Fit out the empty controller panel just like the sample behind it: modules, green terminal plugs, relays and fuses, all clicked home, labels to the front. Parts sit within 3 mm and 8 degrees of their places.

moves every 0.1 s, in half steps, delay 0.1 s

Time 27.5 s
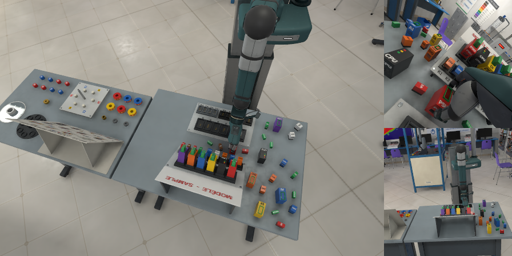C558 R536747374503600498462500407034t514511625i515576625m506543572e543607407

R499502503497512493500m500500497
hold
Rm500501498
hold
R500500500t501508500i501492499
R501486502t502515499i502486498
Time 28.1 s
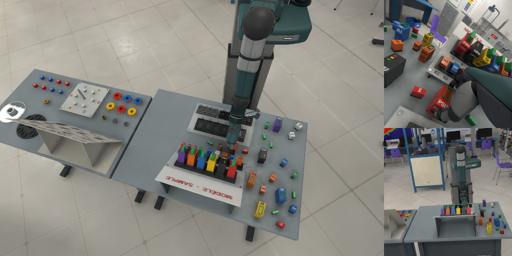C558 R536747374509599495453500412034t515511624i515576625m506544567e543607407

R502470504t502522497i503479496m500500498
R508450512501496502500m500500497
R517442527502494504500t501523496i502478495
R533454553502490505500m500500498
R545474574504486505500
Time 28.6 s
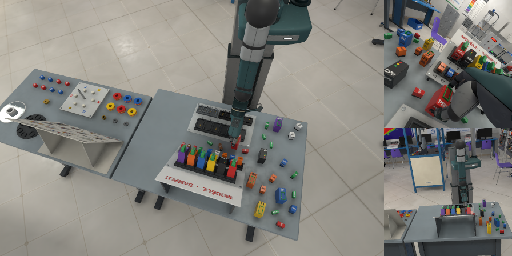C558 R539737378508600495456499410032t515513624i516575625m506545564e544598410

R544494572504486505500
R535508559502488505500
R524518538502492504500
R514520520501496502500
R506516508
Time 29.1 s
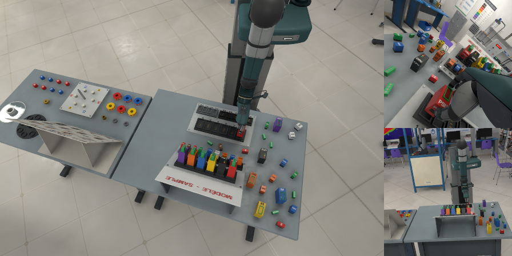C558 R547737393504600498465500406032t515513624i515575625m506545563e547597409

R501510502
R500504500502500499500
hold
hold
R500500500
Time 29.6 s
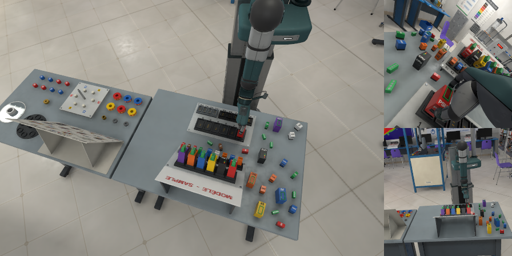C558 R547739394504600499466500406032t515513624i515575625m506545563e547600408

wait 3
R500502500499498503500
R502506499497496503500
R502506499
R500504500
R500506500
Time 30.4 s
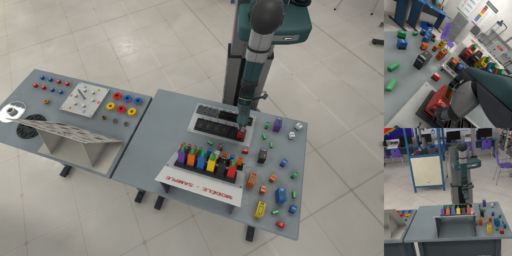C558 R548740394502600498468499405032t515513624i515575625m506545563e547601407

R500508500
hold
hold
hold
R500512500t503531493i504470491
R498524501t503533493i504468490
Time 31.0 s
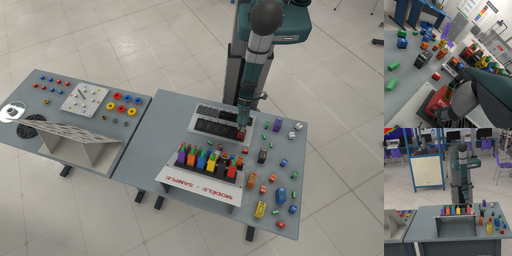C558 R548741394502600498467499405032t515513624i515575625m506545563e547602407

R498532501t503534492
R500536500
R500530500
hold
R500512500
